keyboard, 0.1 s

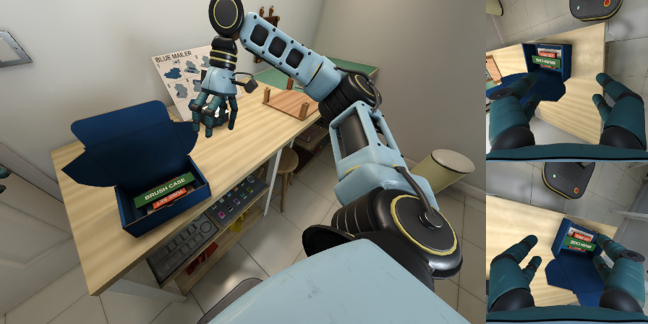R -72 246 357, -19 93 -32, -45 -38 -81, 84, tips 19 -50 131, 19 50 131, -19 50 131, -19 -50 131. L -417 225 122, 40 87 29, -71 49 -51, 83, tips 19 50 131, 19 -50 131, -19 -50 131, -19 50 131. Base. Head -36 47. Camera 1274, 0 73 68, 100 0 0

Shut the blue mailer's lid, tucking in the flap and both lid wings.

R> d2 r5 w6 k1 e3 j1 L> d1 r3 w4 l1
